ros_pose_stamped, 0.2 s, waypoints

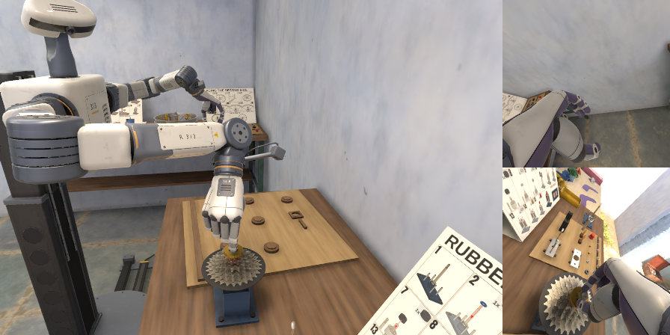R 525 -452 161, 0 0 -100, -16 -99 0, 6, tips 14 31 124, 16 59 125, 7 45 63, -10 43 56, -22 42 51. L 467 362 236, 1 -1 -100, -86 -50 -1, 55, tips 15 -12 124, 24 -82 125, 7 -82 125, -10 -40 66, -21 -39 59. Base. Camera 513 -963 526, 9 93 -36, 100 -9 0
right_pose: {position: {x: 0.5253, y: -0.4518, z: 0.1607}, orientation: {x: -0.997, y: 0.082, z: -0.001, w: 0.002}}
right_gripper: {position: 0.0056}
right_thumb: {thumb_x: 0.0139, thumb_y: 0.0311, thumb_z: 0.1239}
right_index: {index_x: 0.0158, index_y: 0.0585, index_z: 0.1247}
right_middle: {middle_x: 0.0067, middle_y: 0.0447, middle_z: 0.0629}
right_ring: {ring_x: -0.0102, ring_y: 0.0434, ring_z: 0.0557}
right_little: {little_x: -0.0221, little_y: 0.0420, little_z: 0.0510}
left_pose: {position: {x: 0.4670, y: 0.3619, z: 0.2363}, orientation: {x: 0.867, y: -0.499, z: 0.007, w: 0.001}}
left_gripper: {position: 0.0550}
left_thumb: {thumb_x: 0.0150, thumb_y: -0.0118, thumb_z: 0.1242}
left_index: {index_x: 0.0238, index_y: -0.0819, index_z: 0.1254}
left_middle: {middle_x: 0.0066, middle_y: -0.0817, middle_z: 0.1255}
left_ring: {ring_x: -0.0098, ring_y: -0.0400, ring_z: 0.0660}
left_little: {little_x: -0.0211, little_y: -0.0393, little_z: 0.0592}
base: {forward: 0.0000, left: 0.0000, turn_left: 0.000}

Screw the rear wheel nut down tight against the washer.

right_pose: {position: {x: 0.5264, y: -0.4532, z: 0.1608}, orientation: {x: -0.947, y: -0.322, z: -0.001, w: 0.005}}
right_gripper: {position: 0.0125}
right_thumb: {thumb_x: 0.0135, thumb_y: 0.0261, thumb_z: 0.1242}
right_index: {index_x: 0.0157, index_y: 0.0631, index_z: 0.1248}
right_middle: {middle_x: 0.0066, middle_y: 0.0448, middle_z: 0.0629}
right_ring: {ring_x: -0.0104, ring_y: 0.0428, ring_z: 0.0558}
right_little: {little_x: -0.0217, little_y: 0.0420, little_z: 0.0512}
left_pose: {position: {x: 0.4667, y: 0.3612, z: 0.2363}, orientation: {x: 0.867, y: -0.499, z: 0.007, w: 0.001}}
left_gripper: {position: 0.0557}
left_thumb: {thumb_x: 0.0151, thumb_y: -0.0118, thumb_z: 0.1242}
left_index: {index_x: 0.0237, index_y: -0.0821, index_z: 0.1254}
left_middle: {middle_x: 0.0066, middle_y: -0.0819, middle_z: 0.1255}
left_ring: {ring_x: -0.0099, ring_y: -0.0402, ring_z: 0.0656}
left_little: {little_x: -0.0213, little_y: -0.0398, little_z: 0.0588}
base: {forward: 0.0000, left: 0.0006, turn_left: 0.000}
